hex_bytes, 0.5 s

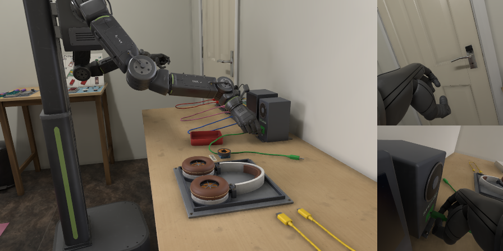R 230 318 935, 48 87 10, 20 0 -98, 0, tips 14 30 90, 15 47 92, 6 38 52, -9 36 47, -18 36 43. L -125 136 1642, 67 74 0, -56 50 -66, 12, tips 14 -22 91, 14 -56 92, 6 -36 62, -8 -34 55, -18 -32 50. Base. Camera 343, -1 29 96, 100 4 0

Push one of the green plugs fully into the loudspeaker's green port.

8337F68187FB811800FE180080080080080080080080080E8008008008008008007FC8007FE800800800DAC800800800800800800800800800800800800800800800800800800
